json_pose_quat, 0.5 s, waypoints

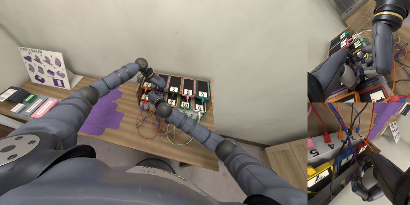R 553 92 168, 96 -12 -26, 0 91 -42, 0, tips 17 40 106, 20 50 107, 6 45 62, -10 43 56, -22 42 51. L 557 88 161, -6 -4 -100, -5 100 -4, 1, tips 16 -35 107, 19 -57 109, 6 -45 63, -10 -43 56, -22 -42 51. Base. Head 14 55. Camera 120 17 691, 56 14 -82, 24 -97 0
{"right": {"position": [0.553, 0.092, 0.168], "rotation": [0.582, -0.130, 0.784, -0.174], "gripper": 0.000, "thumb": [0.017, 0.040, 0.106], "index": [0.020, 0.050, 0.107], "middle": [0.006, 0.045, 0.062], "ring": [-0.010, 0.043, 0.056], "little": [-0.022, 0.042, 0.051]}, "left": {"position": [0.557, 0.088, 0.161], "rotation": [0.032, 0.023, -0.999, 0.019], "gripper": 0.001, "thumb": [0.016, -0.035, 0.107], "index": [0.019, -0.057, 0.109], "middle": [0.006, -0.045, 0.063], "ring": [-0.010, -0.043, 0.056], "little": [-0.022, -0.042, 0.051]}, "base": [0.000, 0.000, 0.000], "head": [0.241, 0.960]}

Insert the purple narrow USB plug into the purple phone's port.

{"right": {"position": [0.558, 0.091, 0.168], "rotation": [0.582, -0.131, 0.784, -0.173], "thumb": [0.019, 0.050, 0.100], "index": [0.022, 0.041, 0.101], "middle": [0.006, 0.045, 0.063], "ring": [-0.010, 0.044, 0.055], "little": [-0.021, 0.042, 0.051]}, "left": {"position": [0.560, 0.088, 0.162], "rotation": [0.032, 0.023, -0.999, 0.020], "gripper": 0.000, "thumb": [0.019, -0.055, 0.093], "index": [0.023, -0.036, 0.092], "little": [-0.021, -0.042, 0.051]}, "head": [0.243, 0.959]}
